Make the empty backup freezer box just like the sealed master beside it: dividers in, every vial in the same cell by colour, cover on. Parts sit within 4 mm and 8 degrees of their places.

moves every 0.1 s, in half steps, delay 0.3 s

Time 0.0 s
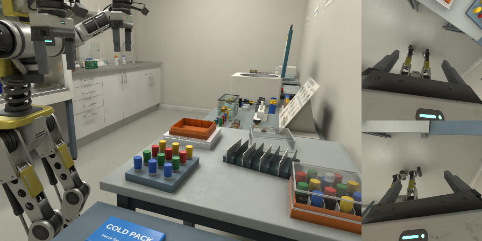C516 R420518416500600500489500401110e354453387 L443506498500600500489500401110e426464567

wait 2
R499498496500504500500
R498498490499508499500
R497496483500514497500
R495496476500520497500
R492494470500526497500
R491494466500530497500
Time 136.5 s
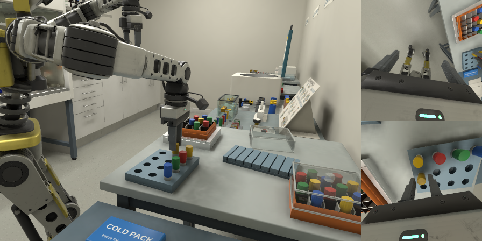C516 R495573426500600500466500406032e459504366 L448506517500600500552500415110e393464561

R500500500500500500484
hold
hold
hold
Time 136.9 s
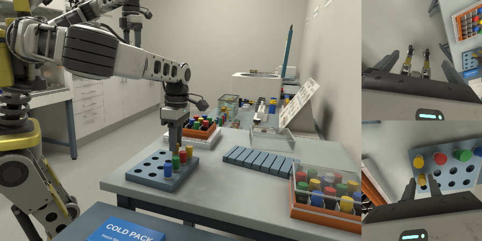C516 R495573426500600500466500406020e459504366 L448506517500600500552500415110e393464561

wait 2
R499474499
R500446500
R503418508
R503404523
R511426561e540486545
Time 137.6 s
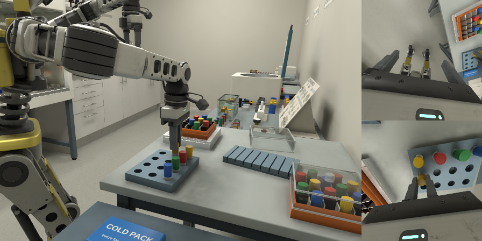C516 R496567426500600500466500406020e458503365 L448506517500600500552500415110e393464561

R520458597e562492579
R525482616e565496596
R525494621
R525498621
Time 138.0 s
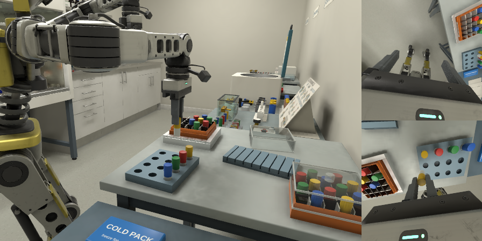C516 R497552436500600500466500406020e466500375 L448506516500600500552500415110e393464561

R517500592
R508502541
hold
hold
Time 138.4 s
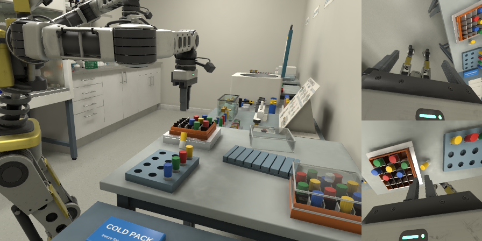C516 R503551462499600499466499406016e477500397 L448506517500600500552500415110e393465561

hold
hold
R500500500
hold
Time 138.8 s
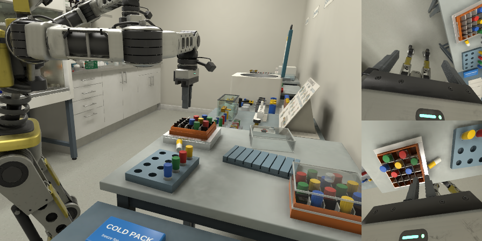C516 R504551464500600500466500406016e477500397 L448506517500600500552500415110e393465561

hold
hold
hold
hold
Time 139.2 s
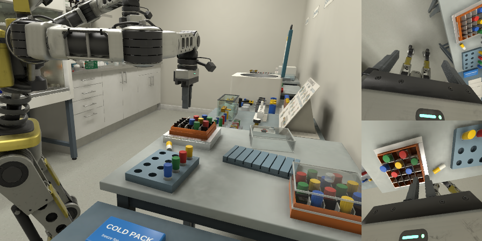C516 R504551464500600500466500406016e477500397 L448506517500600500552500415110e393465561

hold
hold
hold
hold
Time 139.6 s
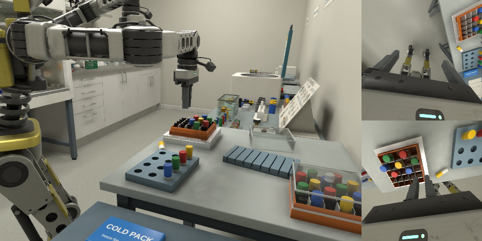C516 R504551464500600500466500406016e477500397 L448506517500600500552500415110e393465561

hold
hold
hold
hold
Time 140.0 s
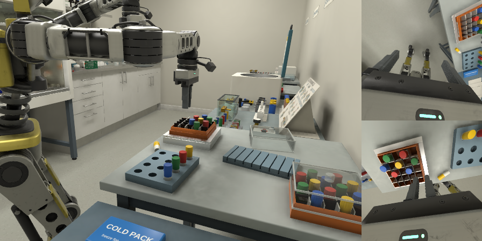C516 R504551464500600500466500406016e477500397 L448506517500600500552500415110e393465561

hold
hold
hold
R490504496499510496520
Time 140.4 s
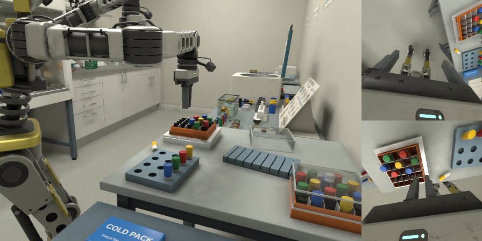C516 R504551464500600500466500406016e477500397 L448506517500600500552500415110e393465561

R477508492496522490500
R469512486491536486500
R464514485490546482500
R464514485487550479500
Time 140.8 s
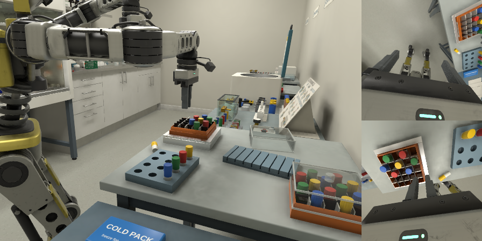C516 R502551464502600499461500408036e476500396 L448506517500600500552500415110e393465561

R464514482483554481500
R464514482483554483500
R464514482481554485500
R461516482479554488500e511484541
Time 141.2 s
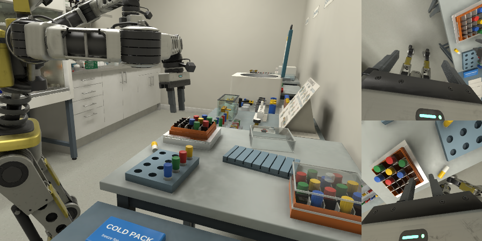C516 R494554460514598487432500427036e477501397 L448506517500600500552500415110e393465561

R460522484477552489500e509468545 Le500500500
R459532482480548492500e506474545 Le499500501
R457548484483540495500e505488541 Le499500501
R466560486489524497500e503502528
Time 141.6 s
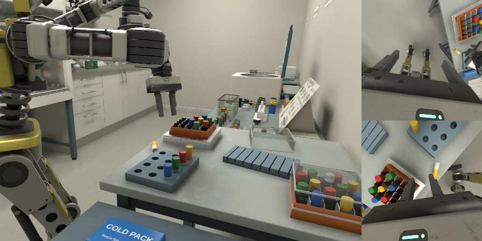C516 R486558456515593466408500460036e479498405 L448506517500600500552500415110e393465561

R479564493e503518517
R489550497e502516510
R496530499e500510506
R500512500e500506500
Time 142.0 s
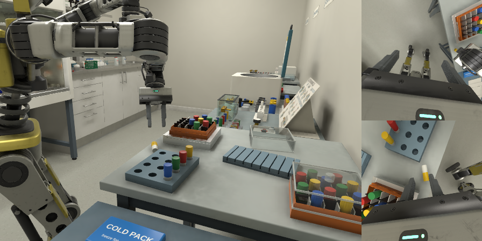C516 R478569453508588452401500484036e479499412 L448506517500600500552500415110e393465561

hold
hold
R500500500
hold
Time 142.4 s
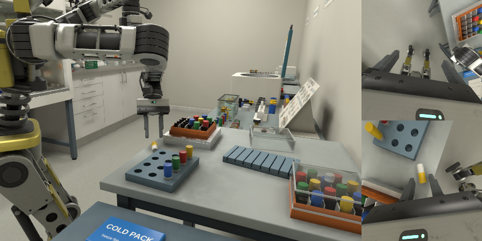C516 R477575453508588453401500483036e480500413 L448506517500600500552500415110e393465561

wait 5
R499500499
hold
R500500500
hold
R500502500
R500510500
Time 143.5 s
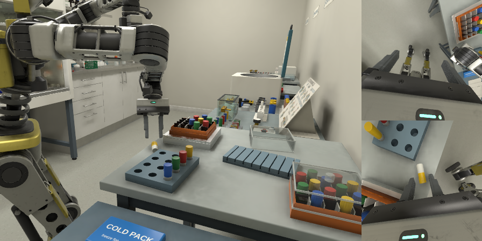C516 R477575453508588453401500483036e480500412 L448506517500600500552500415110e393465561

R500520500
R500526500
R500528500
R499526501
R499522501
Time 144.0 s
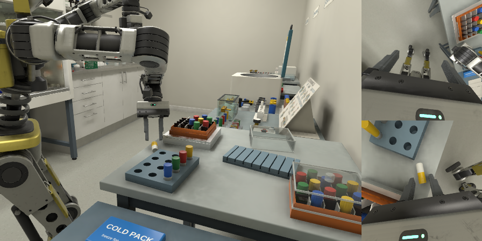C516 R477579453508588453401500483036e480502413 L448506517500600500552500415110e393465561

R500514500
hold
R500502500500500500480
hold
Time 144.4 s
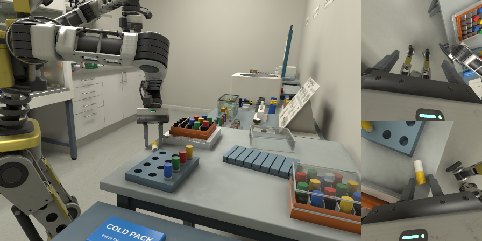C516 R476583453508588453401500483036e479505414 L448506517500600500552500415110e393465561

hold
hold
hold
hold
